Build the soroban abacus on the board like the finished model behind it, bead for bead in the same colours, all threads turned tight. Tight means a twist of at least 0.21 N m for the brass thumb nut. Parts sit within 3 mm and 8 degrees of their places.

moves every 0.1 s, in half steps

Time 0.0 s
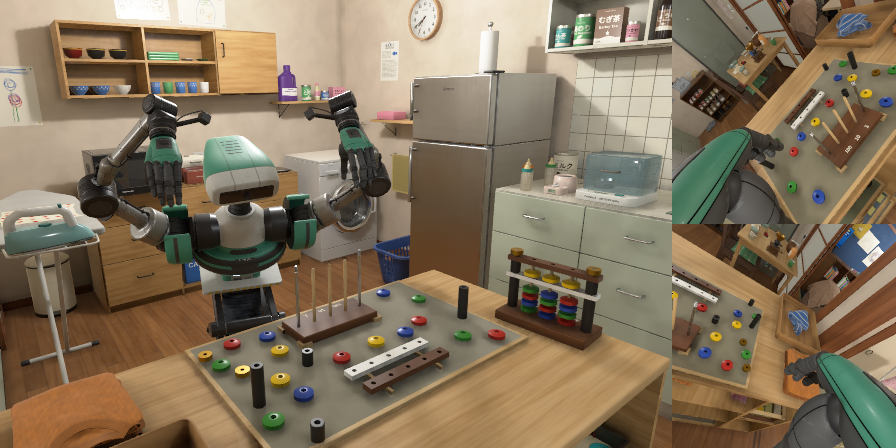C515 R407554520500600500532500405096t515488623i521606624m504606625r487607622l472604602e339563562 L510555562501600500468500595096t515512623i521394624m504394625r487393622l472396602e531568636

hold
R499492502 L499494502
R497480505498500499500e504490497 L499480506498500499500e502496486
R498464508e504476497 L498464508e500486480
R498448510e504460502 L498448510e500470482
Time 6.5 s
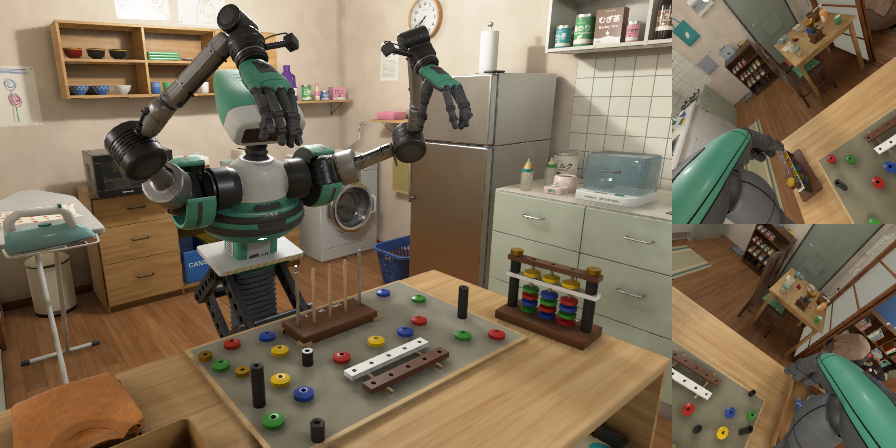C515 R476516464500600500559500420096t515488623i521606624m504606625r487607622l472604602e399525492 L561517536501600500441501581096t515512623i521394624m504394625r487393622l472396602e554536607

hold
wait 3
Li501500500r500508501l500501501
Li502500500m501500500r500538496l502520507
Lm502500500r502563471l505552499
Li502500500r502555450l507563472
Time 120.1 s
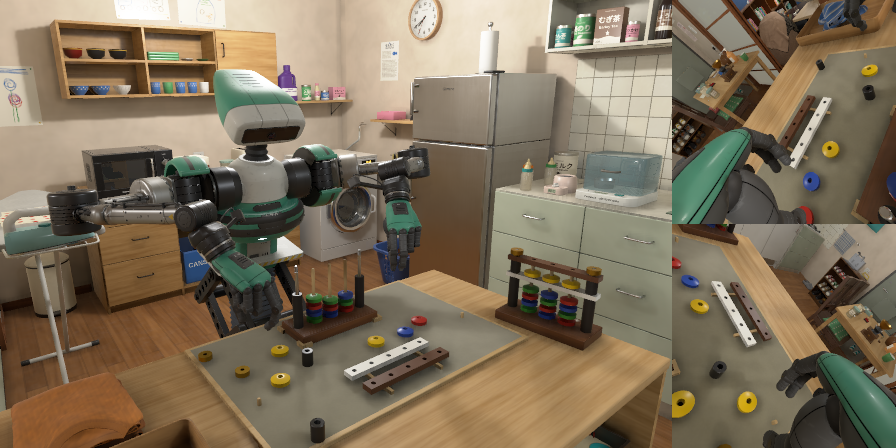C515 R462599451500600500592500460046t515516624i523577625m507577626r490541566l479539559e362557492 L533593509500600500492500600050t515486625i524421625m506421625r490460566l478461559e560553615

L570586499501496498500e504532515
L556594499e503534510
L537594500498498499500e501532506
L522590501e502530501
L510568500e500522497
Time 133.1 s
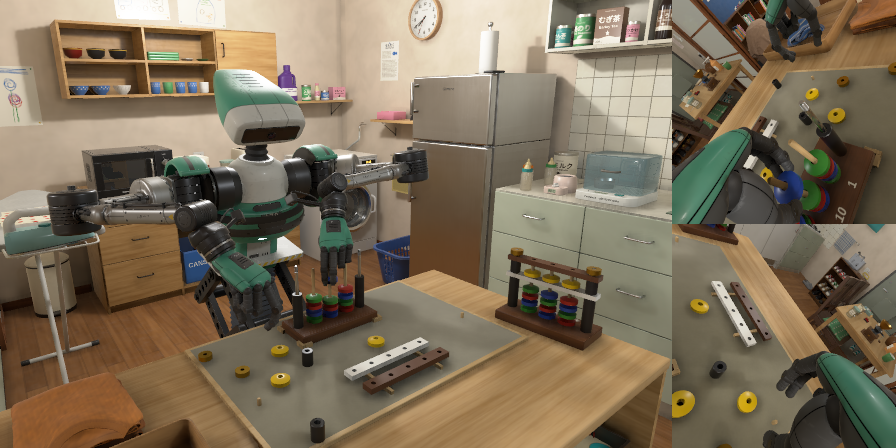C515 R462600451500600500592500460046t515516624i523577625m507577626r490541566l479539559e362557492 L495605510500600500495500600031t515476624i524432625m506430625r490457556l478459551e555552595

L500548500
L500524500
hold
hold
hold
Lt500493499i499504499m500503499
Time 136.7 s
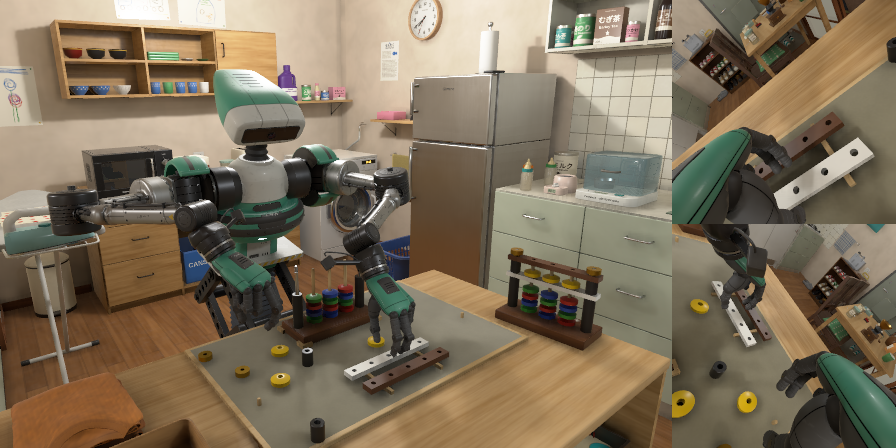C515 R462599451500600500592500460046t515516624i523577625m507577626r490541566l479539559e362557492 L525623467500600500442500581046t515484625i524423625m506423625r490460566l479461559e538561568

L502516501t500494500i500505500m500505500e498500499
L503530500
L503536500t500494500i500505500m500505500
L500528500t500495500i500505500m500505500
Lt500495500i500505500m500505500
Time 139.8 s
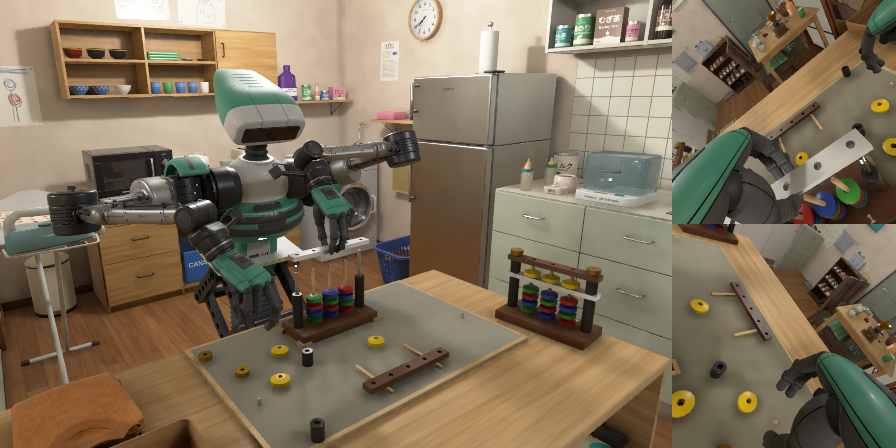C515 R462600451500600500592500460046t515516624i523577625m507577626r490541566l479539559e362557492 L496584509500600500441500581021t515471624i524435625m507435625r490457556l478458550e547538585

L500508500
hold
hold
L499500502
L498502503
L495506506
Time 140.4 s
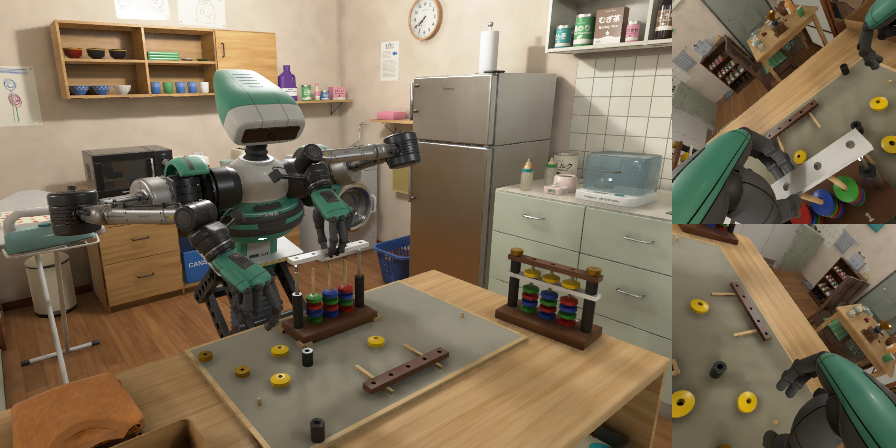C515 R462599451500600500592500460046t515516624i523577625m507577626r490541566l479539559e362557492 L495586509500600500441500581021t515471624i524435625m507435625r490457556l478458550e547539585

L495508506500498500500
L498506503
L499506502
L500508500
L499510502
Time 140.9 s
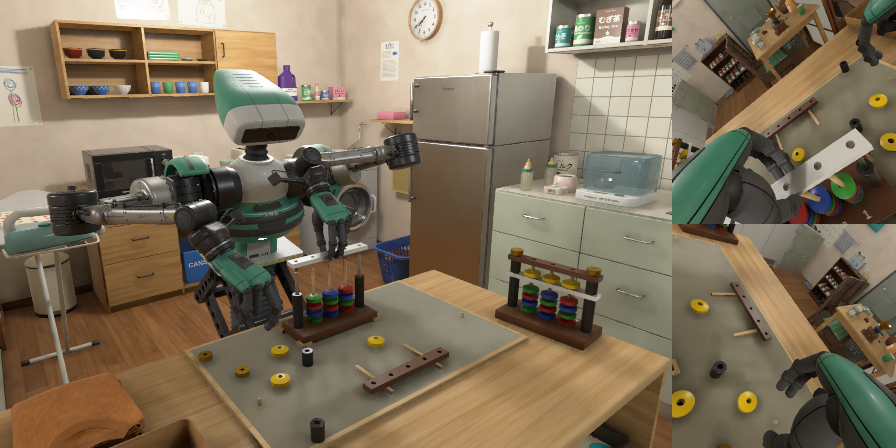C515 R462599451500600500592500460046t515516624i523577625m507577626r490541566l479539559e362557492 L495588510500600500441500581021t515471624i524435625m507435625r490457556l478458550e547539585

L500508500
L500508500
L500508500
L499510502
L500510500
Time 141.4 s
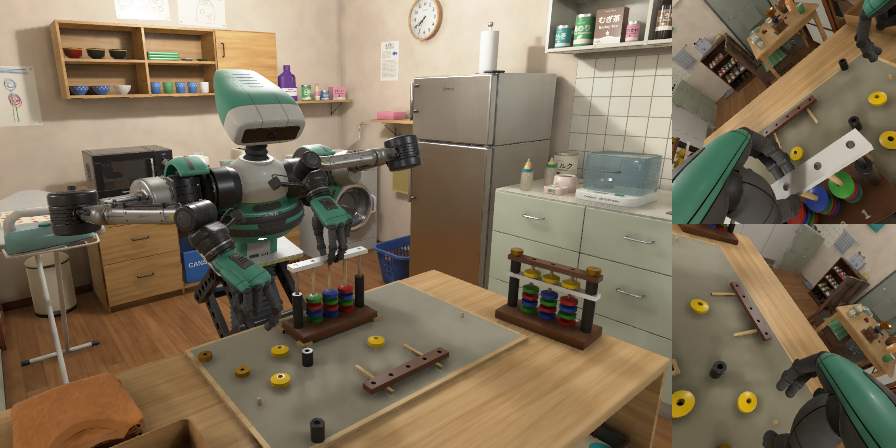C515 R462599451500600500592500460046t515516624i523577625m507577626r490541566l479539559e362557492 L495590510500600500441500581021t515471624i524435625m507435625r490457556l478458550e547541585

L500508500
L501508498
L500506500
L499504502
L499502502
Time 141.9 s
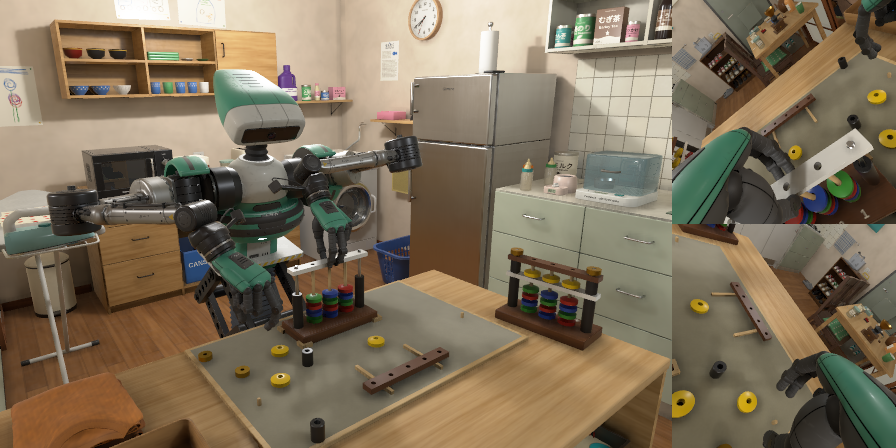C515 R462599451500600500592500460046t515516624i523577625m507577626r490541566l479539559e362557492 L495592510500600500441500581021t515471624i524435625m507435625r490457556l478458550e547541584

L499506502
L500506500
L500506500t502487497m499507497
hold
hold
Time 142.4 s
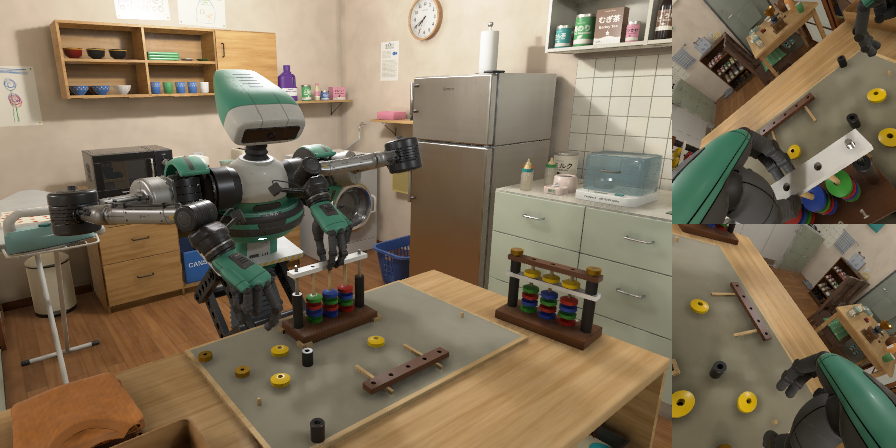C515 R462599451500600500592500460046t515516624i523577625m507577626r490541566l479539559e362557492 L495593510500600500441500581022t516472624i524435625m506435625r490457556l478458550e547542584

hold
L500512500
L502528501
L502544501e501514496
L500548500e501512496
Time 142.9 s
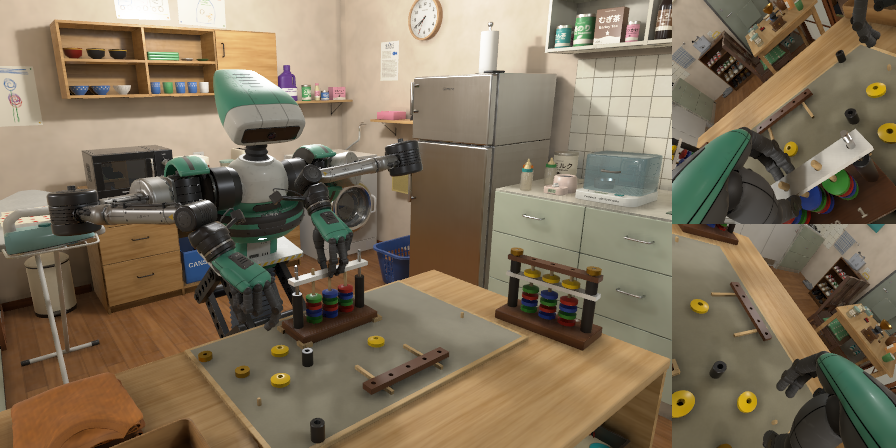C515 R462600451500600500592500460046t515516624i523577625m507577626r490541566l479539559e362557492 L495600510500600500441500581022t516472625i524436625m506435625r490457556l478458550e548544584

L500542500
L499530502
hold
L500504500
hold
hold
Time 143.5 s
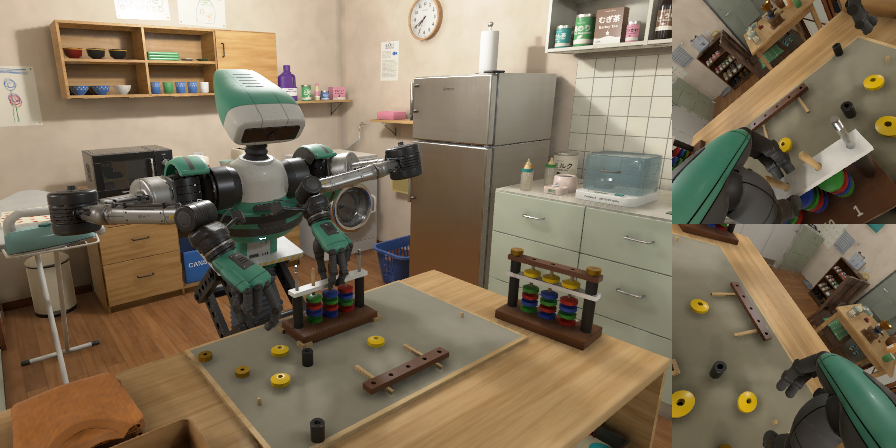C515 R462599451500600500592500460046t515516624i523577625m507577626r490541566l479539559e362556492 L495605510500600500441500581022t516472625i524436625m506435625r490457556l478458550e548546583

hold
L500500500t501493498i500504499m500503499
L500502500t499500500i500501500m500501500
Lt500501500i500499500m500499500
Lt500501500i500498500m500498500
Lt500501500i500497500m500497500
L500498500t500502500i500497500m500497500
L500484500t500508500i500492500m500492500r500501504l501501503
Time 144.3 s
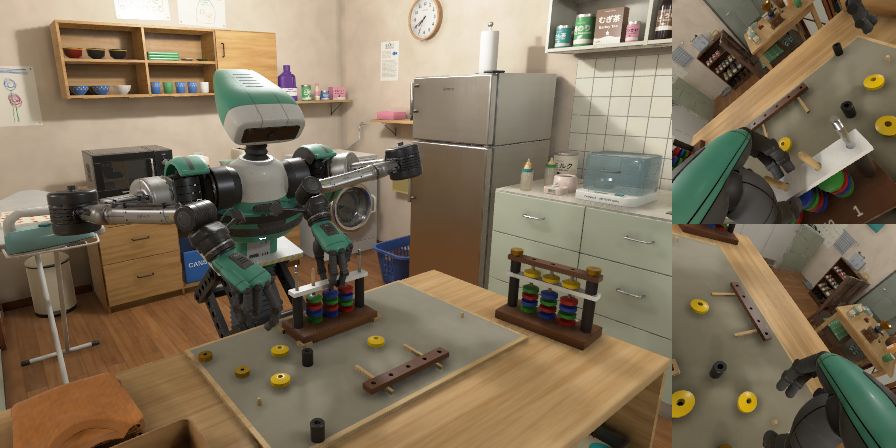C515 R462599451500600500592500460046t515516624i523577625m507577626r490541566l479539559e362557492 L495605510500600500441500581027t515474625i524433626m506433625r490457556l478458550e548546583

L499462502t500512500i500488500m500488500l500501503
L499432502r500502507l501502506
L500412500t500506500l500501503
Re500498500 L503410500r500500504e493460510
L508426493r500500502l501501503e493464510
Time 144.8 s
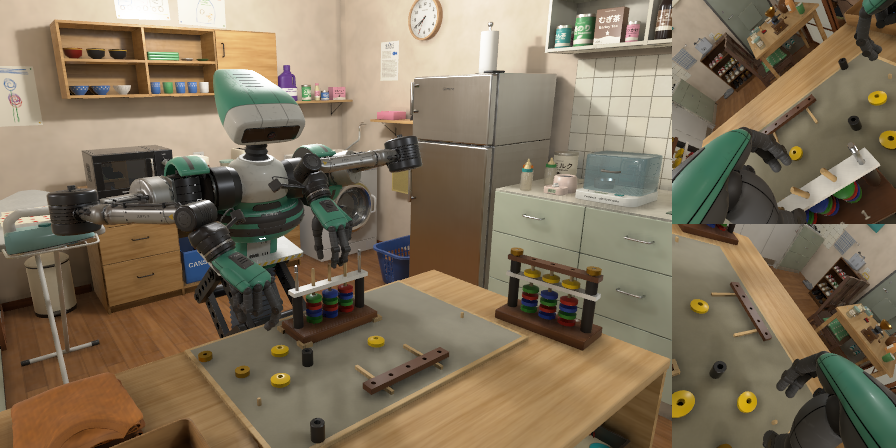C515 R462599451500600500592500460046t515516624i523577625m507577626r490541566l479539559e362556492 L495589510500600500441500580051t515486625i524421626m506420625r490459563l478460556e547540585

L524460478r500500502
L542498459500498500500
L559536444500496500500r500500502l500500502
L565562439500494500500
L563578442498494499500
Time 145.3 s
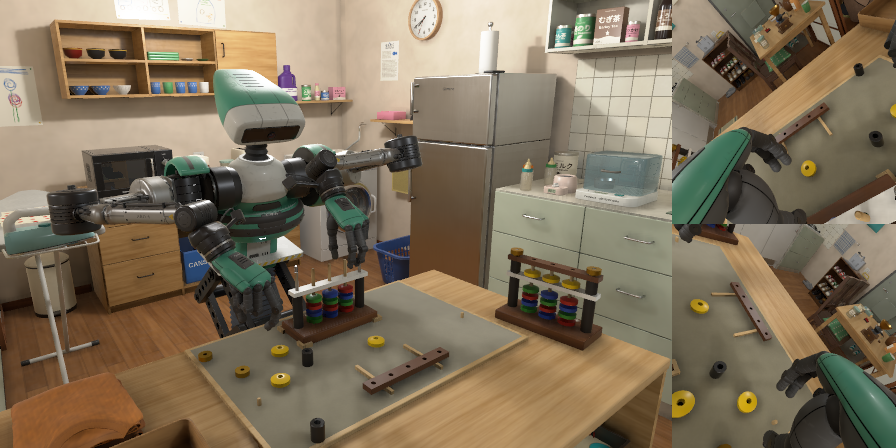C515 R462599451500600500592500460046t515516624i523577625m507577626r490541566l479539559e362556492 L504588501500600500439500579051t515486625i524421626m506420625r490459566l479461559e548542584

L558586445498494499500e499538482
L554590448498496499500
L551592451498496499500
L540596462498496499500
L526592475498496499500e493540482
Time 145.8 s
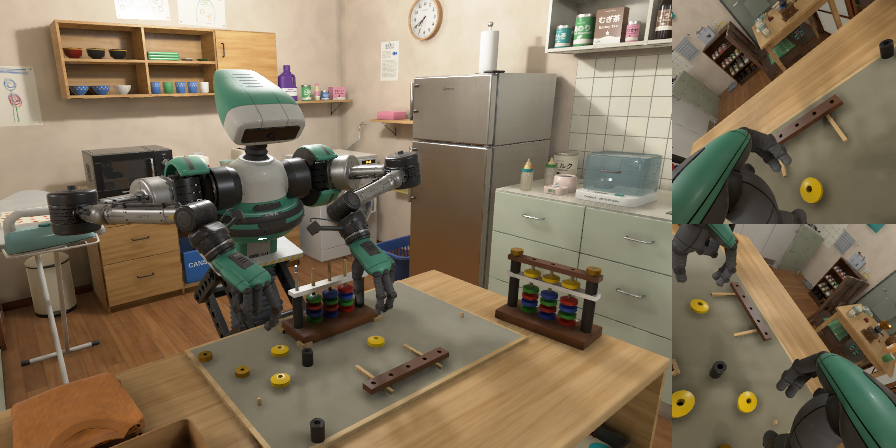C515 R462599451500600500592500460046t515516624i523577625m507577626r490541566l479539559e362556492 L518610488500600500436500577051t515486625i524421626m506420625r490459566l478461560e547553580

L513574489
L505552496
L500526500
L499510502
hold
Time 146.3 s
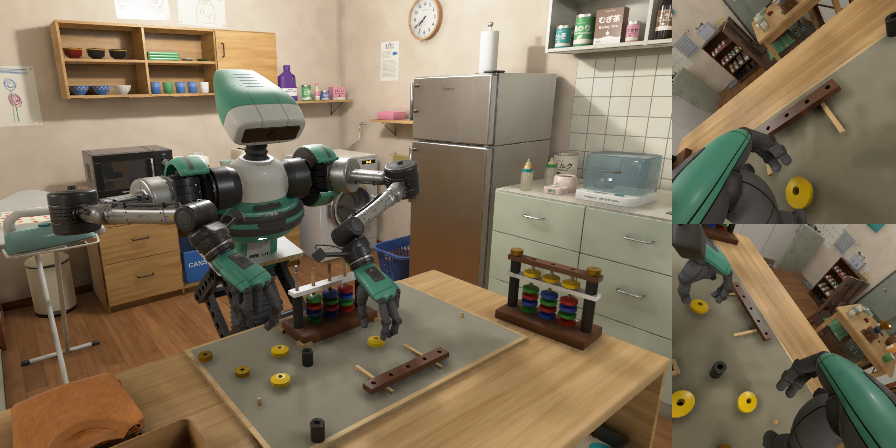C515 R462599451500600500592500460046t515516624i523577625m507577626r490541566l479539559e362556492 L520624485501600500435500576051t515486625i524421626m506420625r490459566l478461560e546558578

hold
L500500500
L500508500t500495500i500505500m500504501
L500524500500498500500
L500534503t500495500i500505500m500505500
L500534503t500495500i500506500m500506500
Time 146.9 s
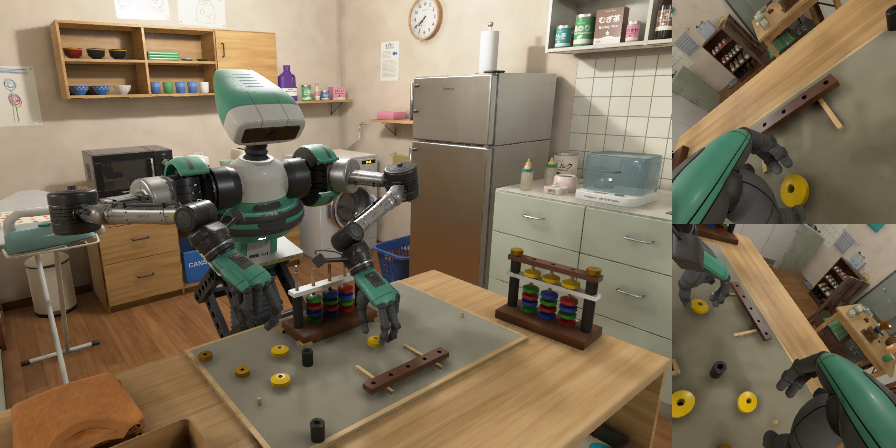C515 R462599451500600500592500460046t515516624i523577625m507577626r490541566l479539559e362556492 L520628485500600500434500576043t515482625i524425626m506424626r490459566l478461560e546560578

L502522501t500495500i500506500m500506500
Lt500495500i500506500m500505500
Lt500495500i500506500m500506500
Lt500499500i500501500m500501500
Lt500493498i499503499m500503498r500500499l500500499
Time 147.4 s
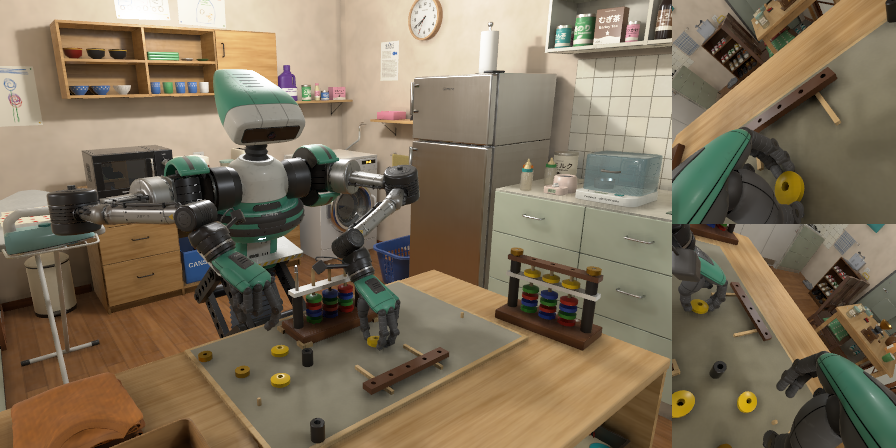C515 R462599451500600500592500460046t515516624i523577625m507577626r490541566l479539559e362556492 L521631486501600500434501576033t515479625i524431626m506430626r490459566l478461560e546562577

Lt501487497i499505499m500505498r500500497l501500497
L500492500t501483496i499507498m500507497
L500476500500502500500t501485497r500500497
L496452505500506500500t501485497i499509498m500508498r500500497l501499497e506472509
L493426512500512500500i499508498e513460519
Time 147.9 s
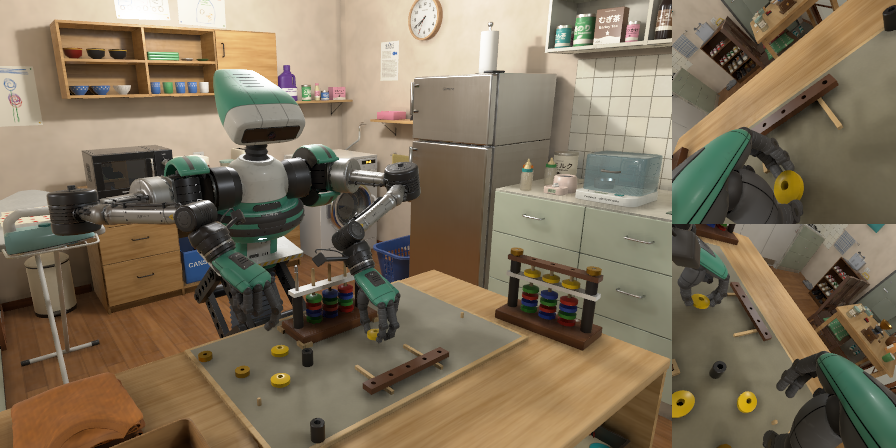C515 R463599451500600500592500460046t515516624i523577625m507577626r490541566l479539559e362556492 L520625486501600500436501577031t515477624i524432625m506430625r490459562l479460556e546560578

L487408525500518500500r500500497e517454530
L478404541502526501500r500500497l500500498e524456545
L472404551502530501500e525456553
L470406557500532500500r500499497l500500498e525460558
L469408559500532500500e520462557
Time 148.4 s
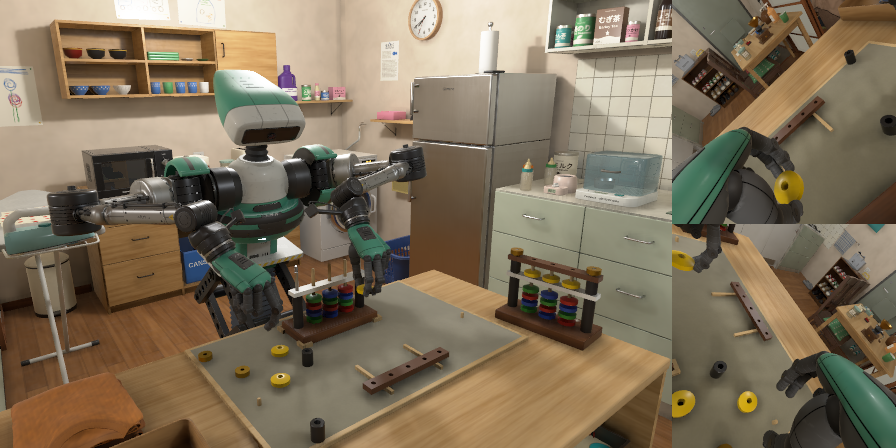C515 R462600452500600500592500460046t515516624i523577625m507577626r490541566l479539559e362557492 L515601497501600499456501590031t515477625i524432625m506431625r490459558l479460553e552549589

L468410561502532501500
L464418566502532501500r500499498l500499499
L461432570502528501500
L464456566502522501500
L472486554502516501500
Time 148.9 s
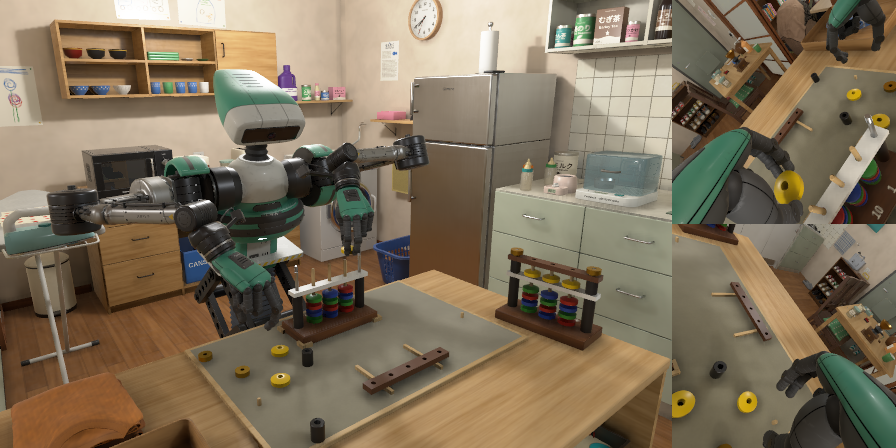C515 R462599452500600500592500460046t515516624i523577625m507577626r490541566l479539559e362556492 L506585513500600500477500597031t515477625i524432625m506431625r490458556l478459551e556543602

L481510536500512500500
L490526517
L496524505
L500516500502500501500
L500504500e499492502
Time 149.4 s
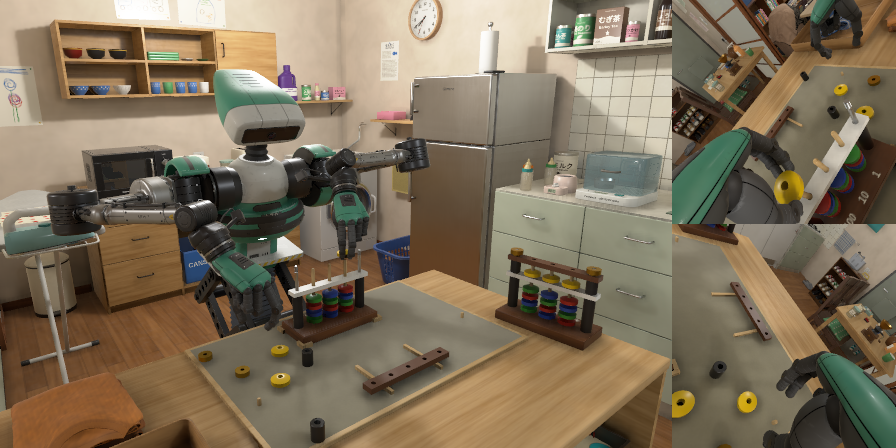C515 R463600451500600500592500460046t515516624i523577625m507577626r490541566l479539559e362557492 L504590516500600500481500598031t515477625i524432625m506431625r490458556l478459551e557545605

Le499494502
hold
hold
L502504501
L500508503
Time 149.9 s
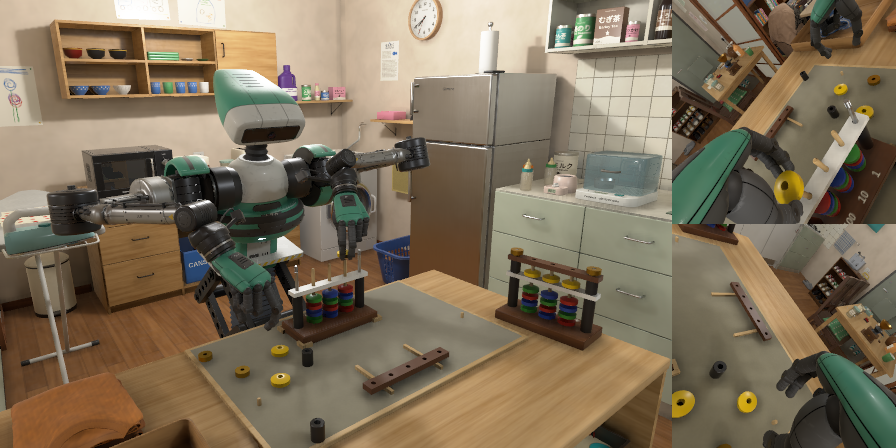C515 R462600451500600500592500460046t515516624i523577625m507577626r490541566l479539559e362556492 L504590517500600500481500598031t515477625i524432625m506431625r490458556l478459551e557545605

L499510504
L499510502
L500512500
L500516500
L500528500
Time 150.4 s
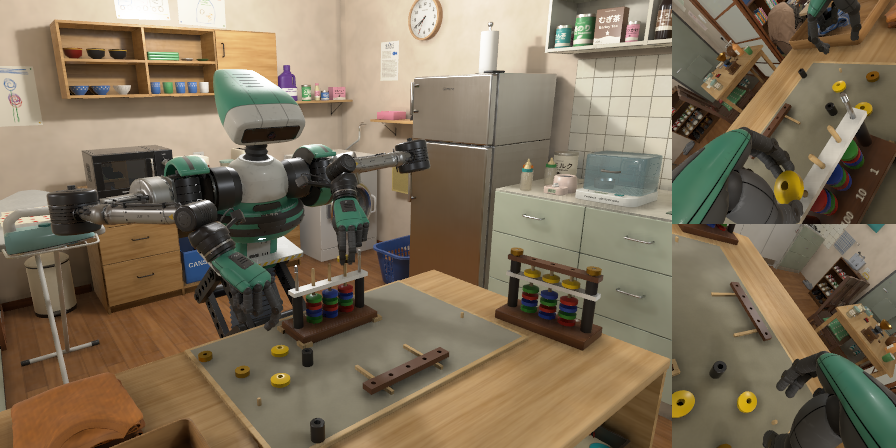C515 R462599451500600500592500460046t515516624i523577625m507577626r490541566l479539559e362556492 L504594517500600500481500598031t515477625i524432625m506431625r490458556l478459551e557546606

L500540500
L500542500
L500534500
L500520500
hold
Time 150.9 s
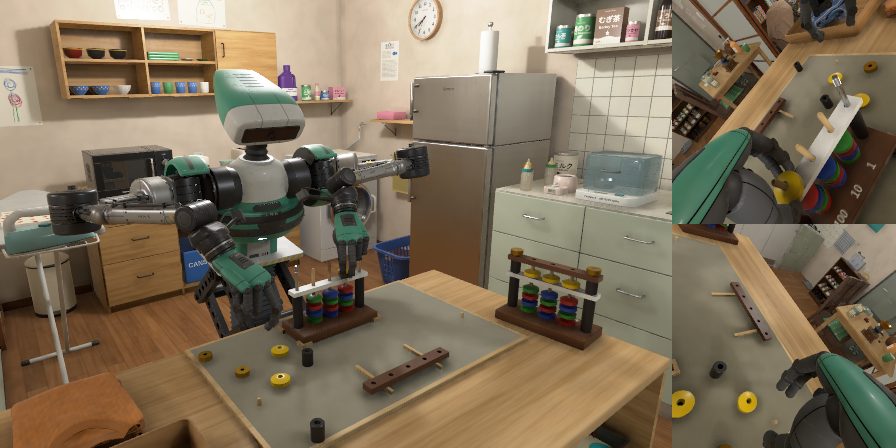C515 R463599451500600500592500460046t515516624i523577625m507577626r490541566l479539559e362556492 L504602517500600500481500598031t515477625i524432625m506431625r490458556l478459551e558550605

hold
hold
R506504505t501502500i500499500m500499500 Lt501492499i499504499m500504499
R513508509500498500500t501506499i500497499m500496499r500500499l500500499 L500502500t500499500i500501500m500501500
R523516517500494500500t500502500i500498500m500497500r500500501l500500501 Lt500501500i500499500m500499500
R531520523500492500500t500503500i500498500m500498500r501500500l500501500 Lt500501500i500498500m500498500
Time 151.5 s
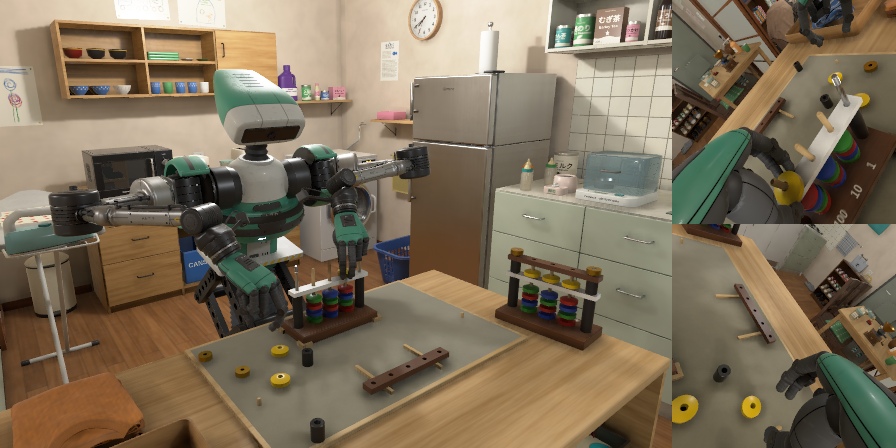C515 R465601453500600500592500461039t515520624i523575625m507574625r490540565l479539559e363557492 L504602517500600500481500598033t515479625i524431626m506430626r490458556l478459551e558550605

R537526530500488500500t500507499i500496500m500496499r500500498l500501499 Lt500502500i500497500m500497500
R542528534500486500500t500501500i501500500m500499500r500499500l501500500 L499496502t500502500i500497500m500497500
R547530534500484500500t500498500i501500500m500501500r500500501 L499482502t500507500i500491500m500492500r500500503l500501503e497486500
R547530534500482500500t500496501l500499501 L502462501t500508500i500490500m500491500r500501504e496476505
R547532534500482500500 L503436502r500503505l501502504
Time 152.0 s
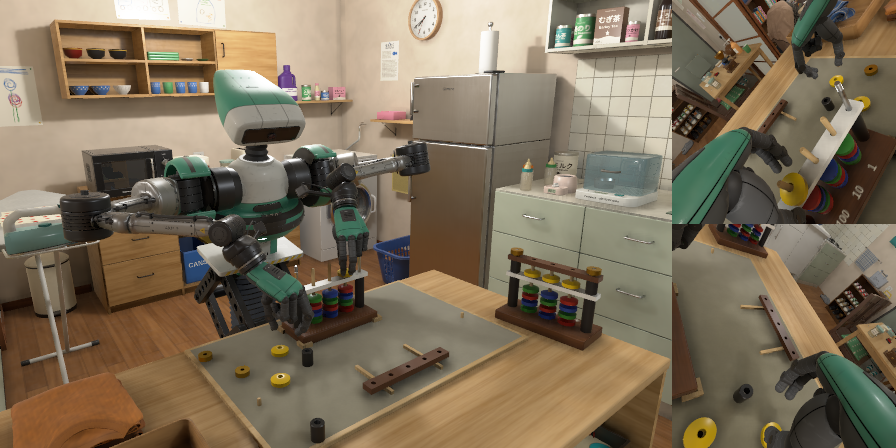C515 R476609462500600500597500475039t515520624i524574625m507574625r490540566l479539560e370558488 L504597517500600500481500598050t515486625i524421626m506420626r490459559l478460554e557548605

R544530535500484500500 L509416504500502500500i499496500r500501505l501501505
R537530530500486500500 L531424518500506500500r500501504
R531530523501490498500i499500500 L562446531500510500500r500499503
R519530514500494497500 L588468545500512500500r500500502l500500502
R511530508498496499500 L602478550500514500500r500500502
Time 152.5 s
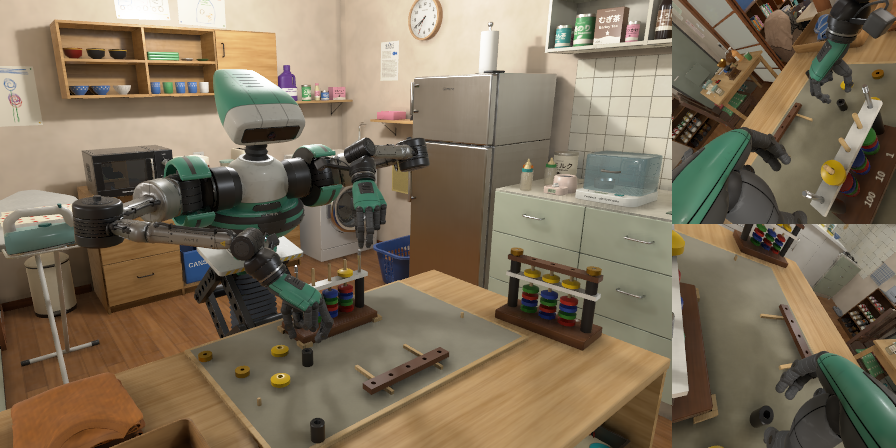C515 R484616467500600500599500484039t515520625i524574625m507574625r490540566l478539560e377561486 L515583522500600500486500599055t515488625i523419626m506419626r490460565l479461559e559546618

R500526503 L605482553500516500500e502526601
R500520500 L605482553500518500500e495524591
R498510499 L605482553501518498500e491522580
L605484553500518500500e489522566
L599484548500514500500e488514553
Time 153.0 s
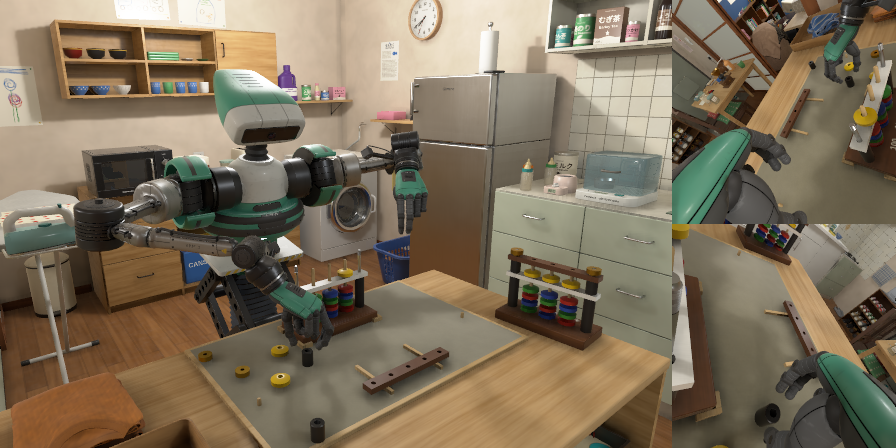C515 R484620467500600500599500485039t515520625i523574625m507574625r490540566l478539560e378562485 L544579536500600499502501600055t515488625i523419626m506419626r490460566l479461559e558553640

L588488542500512500500
L562500531501508498500
L536514519501506498500
L514514508
hold
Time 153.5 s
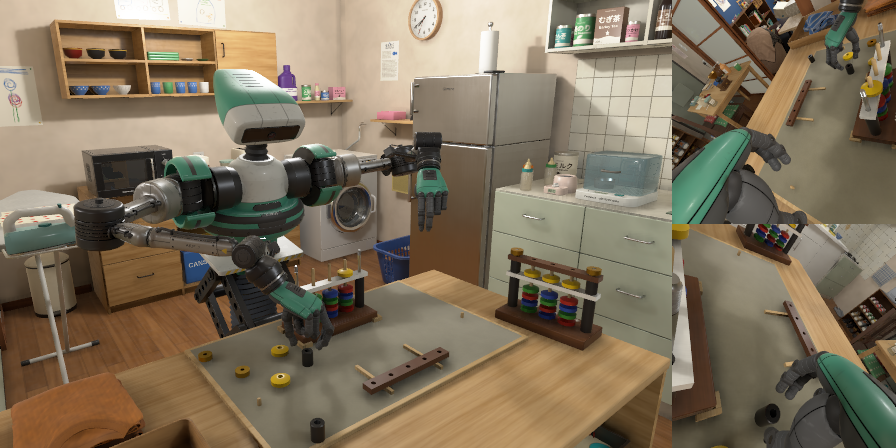C515 R484620467500600500599500485039t515520625i523574625m507574625r490540566l478539560e378562485 L555580542500600500508500600055t515488625i523419626m506419626r490460566l479461559e556555647

L500500500
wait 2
R500516500t500506500i500496500m500495500
R500532500
R502538501i500496500m500495500
R500528500t500505500i500496500m500495500
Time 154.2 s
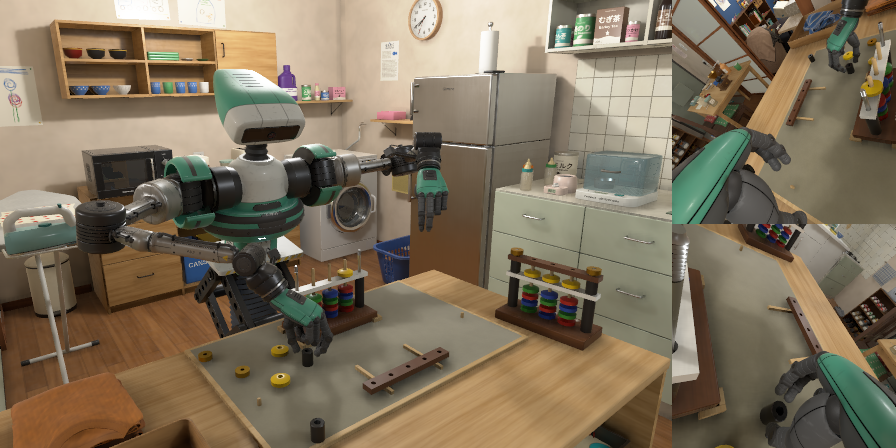C515 R484624467500600500599500485031t515525625i523571625m507570625r490540566l478539560e379564485 L556580542500600500507500600055t515488625i523419626m506419626r490460566l479461559e556555647

R500516500t500505500i500496500m500495500
Rt500505500i500496500m500495500
Rt500505500i500496500m500495500
Rt500502500i500496500m500498500
Rt500499499i500496500m500500499
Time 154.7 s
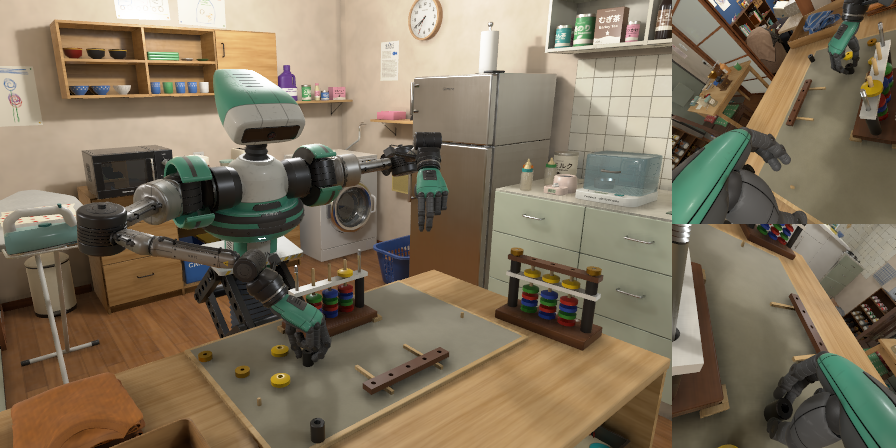C515 R484627467500600500599500485020t515530625i523564625m507564626r490540566l478539560e379564485 L555580542500600500507500600055t515488625i523419626m506419626r490460566l479461559e556555647

Ri500495500m500500499
Ri500495500
R500496500t500505499i500500499m500498499r500500499
R500484500t501511498i500499499m499496499r500500497l501501498
R499464502t501510498i500500499e494482501
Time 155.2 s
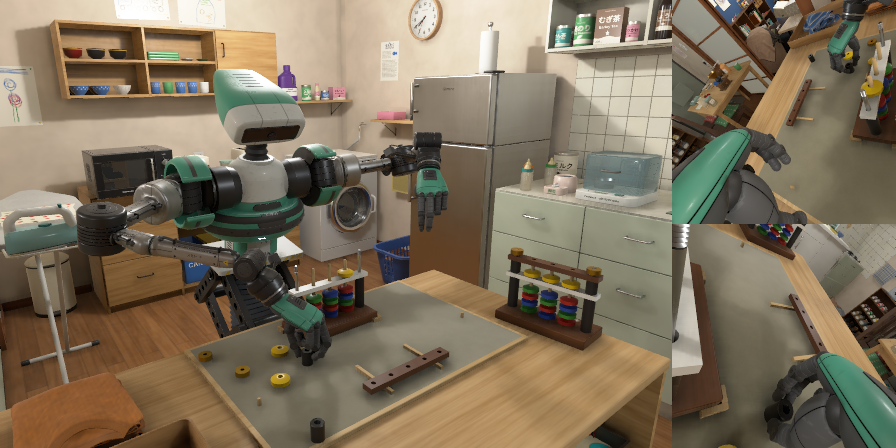C515 R484627467500600500599500485019t515529624i524561625m507564625r490540566l478539560e379564485 L555580542500600500507500600055t515488625i523419626m506419626r490460566l479461559e556555647

R498438509500506500500i500498499r500500497l501501497e492472501
R495416516500510500500i499497499m500495498r500500497e488468503
R493402530502514501500t500508498i499496499m500494498l500500498e484470505
R489396542502518501500t500510498i499495499m500493498r500500497l500500498e482468507
R488398551500520500500t500511497r500500497l500500498e484464508
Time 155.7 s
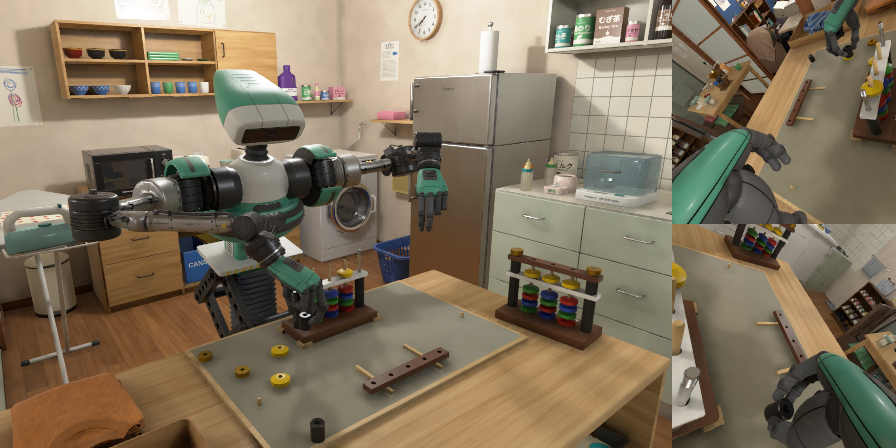C515 R483606473500600500597500475017t516531624i523562625m506564625r490540561l479540556e375557486 L555580542500600500507500600055t515488625i523419626m506419626r490460566l479461559e556555646

R488400553500522500500t500513496i499495498m500493497l500501498e487464508
R488400553500522500500r500501497l500501498e492464507
R487404558502520501500m500492497l500501498e501462506
R485416564502518501500l500501498e502464507
R485432568502516501500r499501498l500501498e502464507
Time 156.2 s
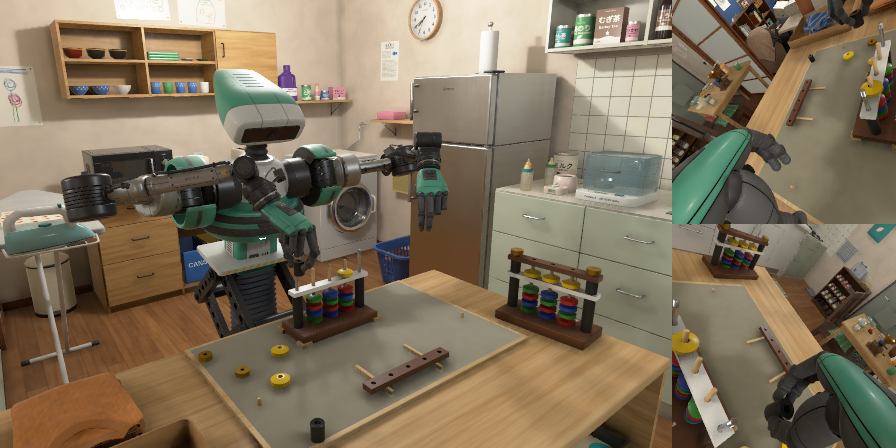C515 R480582487501600500591499458016t516532624i523561624m506564625r490541558l478541552e373548488 L555580542500600500507500600055t515488625i523419626m506419626r490460566l479461559e556555647

R485464561502512501500
R490492547500508500500
R494516528
R496526512502502501500t500508498i500497500m500494498r500501499
R499520502
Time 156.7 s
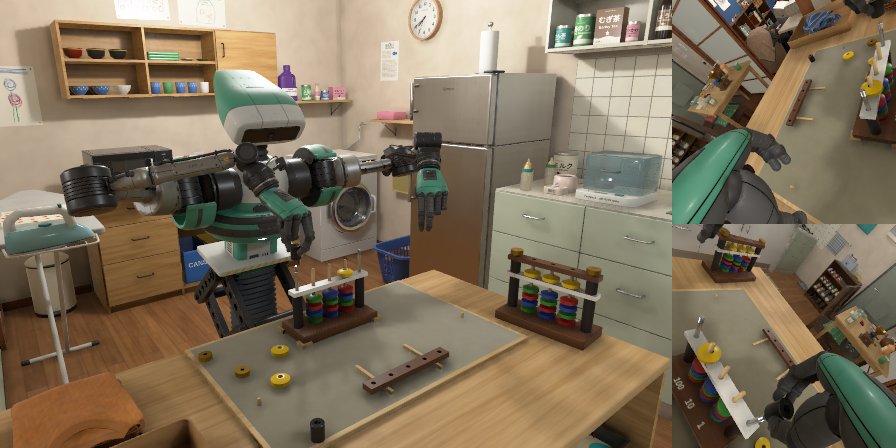C515 R477581497500600500588500452016t516532624i523562625m506564625r490542556l478542551e373545489 L555580542500600500507500600055t515488625i523419626m506419626r490460566l479461559e556555646

hold
Rr500501500
R500500500
hold
hold
R499500502498500499500
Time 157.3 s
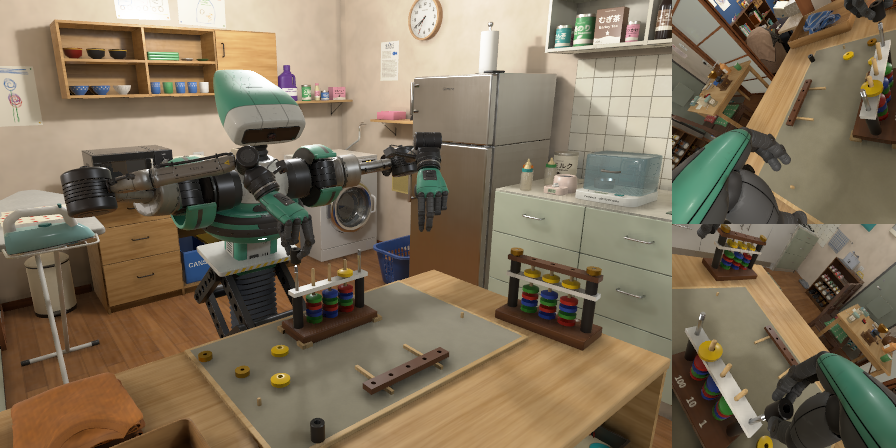C515 R478582497500600501588500452017t515531624i524561625m506564625r490543556l478542551e373546489 L555580542500600500507500600055t515488625i523419626m506419626r490460566l479461559e556555646

R498504503493500500500
R498508506488500499500
R499510504490500497500
R500510503
R500510500
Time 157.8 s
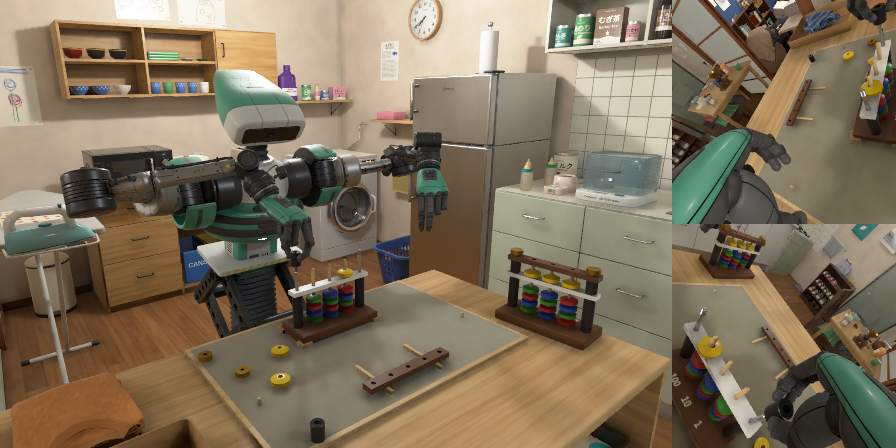C515 R477584497501600494588496452017t515531624i524561625m506564625r490543556l478542551e373546489 L555580542500600500507500600055t515488625i523419626m506419626r490460566l479461559e556555646

R500510500
R500510500
R499510502
R499510502
R500510500
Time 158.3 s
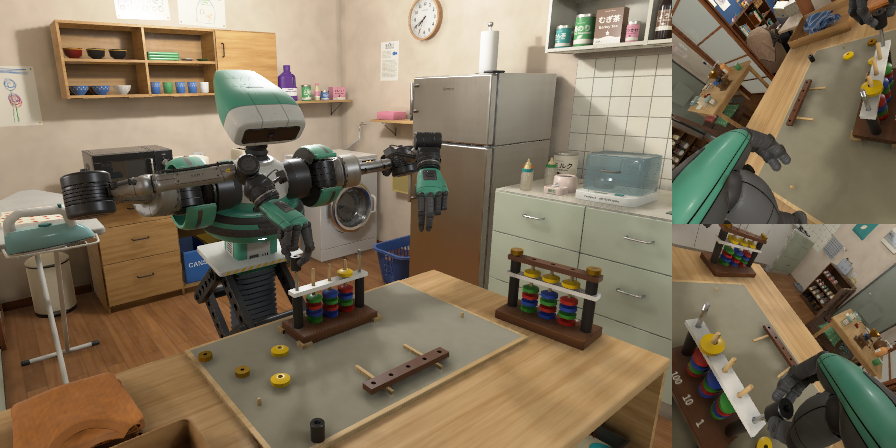C515 R477587497501600494588496452017t515531624i524561625m506564625r490543556l478542551e373547489 L555580542500600500507500600055t515488625i523419626m506419626r490460566l479461559e556555646

R500510500
R500510500
hold
R500502500
hold
hold
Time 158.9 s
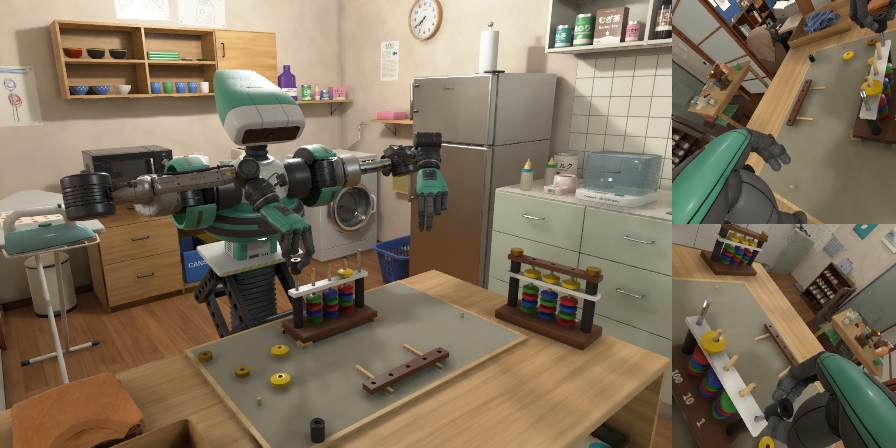C515 R477588497501600494588496452017t515531624i524561625m506564625r490543556l478542551e373548488 L555580542500600500507500600055t515488625i523419626m506419626r490460566l479461559e556555646

R499522502
R499542502
R499552502
R500542500
R500524500
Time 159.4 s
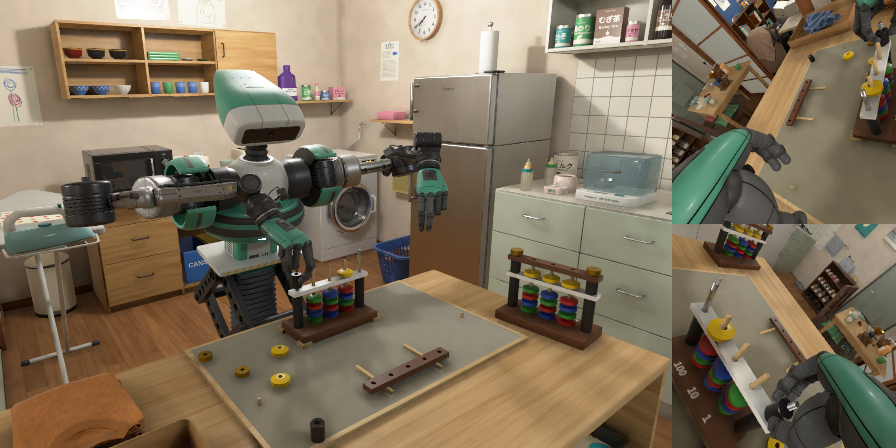C515 R477598497501600494588496452017t515531624i524561625m506564625r490543556l478542551e372551488 L555580542500600500507500600055t515488625i523419626m506419626r490460566l479461559e556555646

hold
R500500500
hold
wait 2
Rt499506499m500495498
R500500500t500502500i500499500m500498500
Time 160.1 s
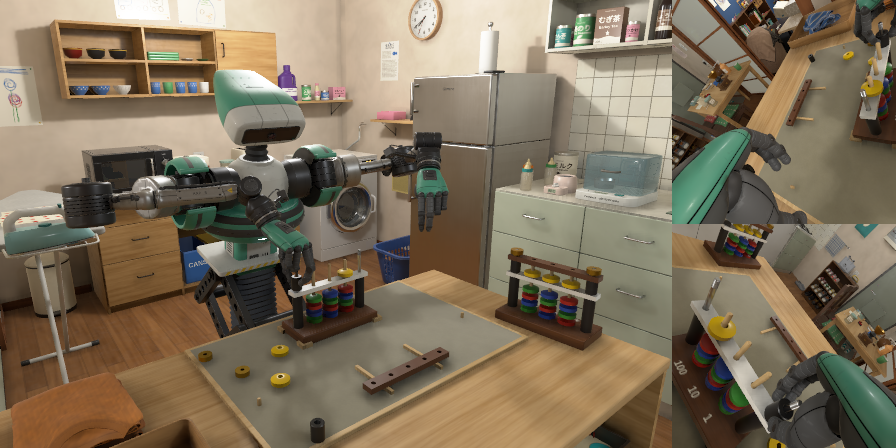C515 R477598497501600494588496452017t515531624i524561625m506564625r490543556l478542551e372552488 L555580542500600500507500600055t515488625i523419626m506419626r490460566l479461559e556555646

Rt500499500i500501500m500501500
Ri500502500m500502500
Rt500499500i500503500m500502500
R499498502t500498500i500503500m500503500
R499484502t500494500i500507500m500505500r500499501l500499501e499490502
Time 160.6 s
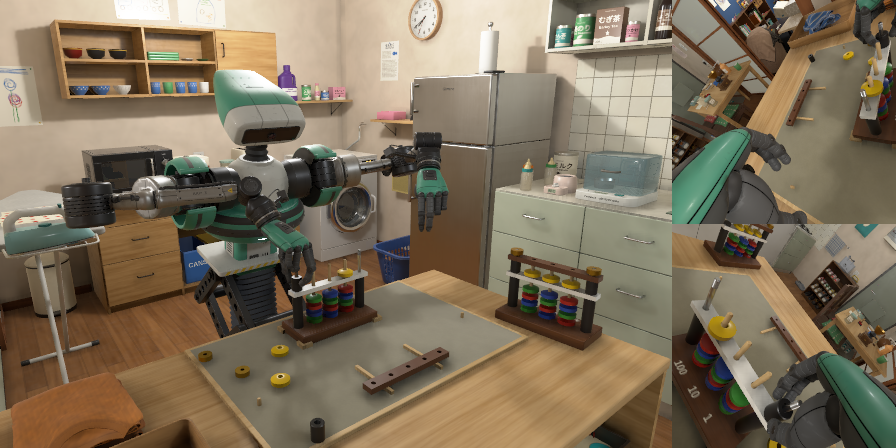C515 R477598497501600494588496452023t515528625i524565625m506567626r490543556l478542551e372552488 L555580542500600500507500600055t515488625i523419626m506419626r490460566l479461559e556555646

R500466500t500491500i500509500m500508500r500499502e500482503
R500442500i500508500m500506500r500498506l501498505e503474502
R500428497r500499504l501499503e501474506
R502440484r500497504l500500504
R506468465500502500500r500499505l500499504
